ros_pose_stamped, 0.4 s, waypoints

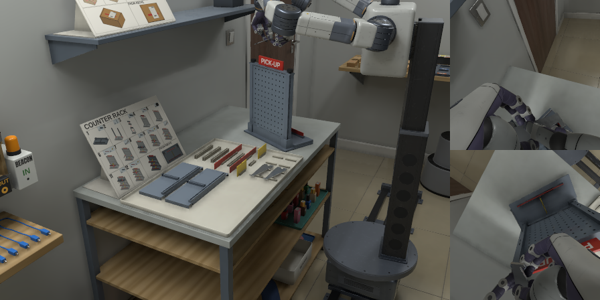R 533 4 468, 91 -17 -38, -37 5 -93, 17, tips 15 31 125, 23 63 126, 6 63 125, -10 40 66, -22 39 60. L 552 6 467, -36 6 -93, -62 74 28, 22, tips 15 -25 124, 24 -59 126, 6 -64 125, -10 -43 56, -21 -40 53. Base. Camera -45 1941 791, 36 -84 -40, -92 -39 -2
right_pose: {position: {x: 0.5330, y: 0.0041, z: 0.4681}, orientation: {x: -0.534, y: 0.635, z: -0.433, w: 0.352}}
right_gripper: {position: 0.0171}
right_thumb: {thumb_x: 0.0147, thumb_y: 0.0309, thumb_z: 0.1245}
right_index: {index_x: 0.0233, index_y: 0.0628, index_z: 0.1258}
right_middle: {middle_x: 0.0063, middle_y: 0.0631, middle_z: 0.1251}
right_ring: {ring_x: -0.0098, ring_y: 0.0403, ring_z: 0.0661}
right_little: {little_x: -0.0216, little_y: 0.0386, little_z: 0.0595}
left_pose: {position: {x: 0.5525, y: 0.0063, z: 0.4667}, orientation: {x: 0.351, y: -0.918, z: -0.093, w: 0.158}}
left_gripper: {position: 0.0219}
left_thumb: {thumb_x: 0.0146, thumb_y: -0.0249, thumb_z: 0.1243}
left_index: {index_x: 0.0240, index_y: -0.0592, index_z: 0.1256}
left_middle: {middle_x: 0.0063, middle_y: -0.0645, middle_z: 0.1250}
left_ring: {ring_x: -0.0101, ring_y: -0.0426, ring_z: 0.0558}
left_little: {little_x: -0.0211, little_y: -0.0395, little_z: 0.0530}
base: {forward: 0.0000, left: 0.0000, turn_left: 0.000}

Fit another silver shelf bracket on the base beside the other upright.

right_pose: {position: {x: 0.5334, y: 0.0041, z: 0.4681}, orientation: {x: -0.534, y: 0.635, z: -0.433, w: 0.353}}
right_gripper: {position: 0.0096}
right_thumb: {thumb_x: 0.0147, thumb_y: 0.0369, thumb_z: 0.1245}
right_index: {index_x: 0.0233, index_y: 0.0568, index_z: 0.1258}
right_middle: {middle_x: 0.0063, middle_y: 0.0581, middle_z: 0.1251}
right_ring: {ring_x: -0.0098, ring_y: 0.0405, ring_z: 0.0660}
right_little: {little_x: -0.0214, little_y: 0.0386, little_z: 0.0596}
left_pose: {position: {x: 0.5519, y: 0.0063, z: 0.4672}, orientation: {x: 0.351, y: -0.918, z: -0.093, w: 0.158}}
left_gripper: {position: 0.0071}
left_thumb: {thumb_x: 0.0158, thumb_y: -0.0382, thumb_z: 0.1212}
left_index: {index_x: 0.0225, index_y: -0.0514, index_z: 0.1229}
left_middle: {middle_x: 0.0060, middle_y: -0.0592, middle_z: 0.1230}
left_ring: {ring_x: -0.0106, ring_y: -0.0421, ring_z: 0.0557}
left_little: {little_x: -0.0204, little_y: -0.0395, little_z: 0.0534}
base: {forward: 0.0000, left: 0.0001, turn_left: 0.000}
